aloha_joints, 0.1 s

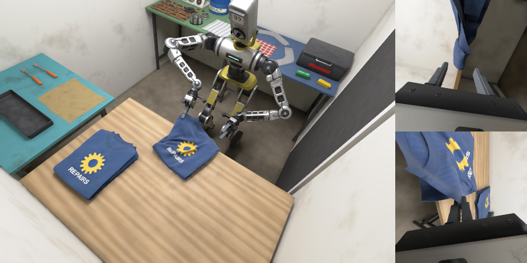R joints 99 27 -116 107 27 -60 10, 571 -56 881, 83 14 -53, 52 9 85, 5. L joints 25 49 -79 111 -67 -65 23, 463 174 775, 99 -9 4, 4 0 -100, 60. Torso joints 315. Base. Camera 1250 403 1841, -53 -28 -80, -55 83 8
[0.444, 0.856, -1.379, 1.931, -1.162, -1.129, 0.402, 0.55, 1.733, 0.469, -2.021, 1.867, 0.471, -1.051, 0.166, 0.04, 0.315, 0.000, 0.000, 0.000]

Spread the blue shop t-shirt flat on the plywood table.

[0.457, 0.882, -1.397, 1.934, -1.155, -1.151, 0.425, 0.55, 1.734, 0.469, -2.021, 1.867, 0.472, -1.051, 0.166, 0.06, 0.315, 0.000, 0.000, 0.000]
